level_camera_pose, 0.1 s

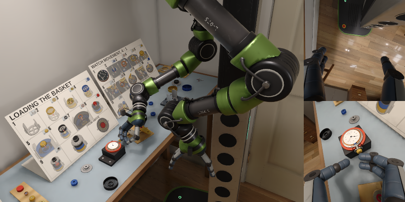R -169 762 888, -49 69 -53, -55 22 80, 18, tips 0 -18 130, 12 17 130, -12 17 131. L 91 736 698, -2 100 2, 94 2 -35, 126, tips 0 75 145, 12 -74 147, -12 -74 147. Base. Camera 1649, -4 53 85, 100 7 0
R458690472451569447445522580018t500500500i500500500m500500500 L523684424498600502594502465126t500500500i500500500m500500500 B500500500

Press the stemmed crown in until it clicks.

R457690471451569447445522580018
